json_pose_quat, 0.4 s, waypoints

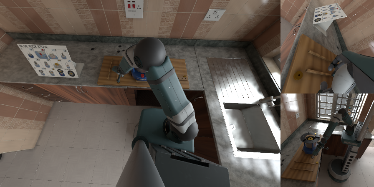R 437 471 123, 20 -4 -98, 43 90 5, 22, tips 17 21 107, 17 73 108, 7 44 74. Base. Head 12 67. Camera -3 185 831, 38 8 -92, 20 -98 0
{"arm": {"position": [0.437, 0.471, 0.123], "rotation": [0.103, 0.221, 0.970, 0.005], "gripper": 0.022, "thumb": [0.017, 0.021, 0.107], "index": [0.017, 0.073, 0.108], "middle": [0.007, 0.044, 0.074]}, "base": [0.000, 0.000, 0.000], "head": [0.205, 1.172]}

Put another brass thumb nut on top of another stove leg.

{"arm": {"position": [0.406, 0.483, 0.055], "rotation": [0.132, 0.156, 0.979, -0.001], "thumb": [0.017, 0.022, 0.107]}}
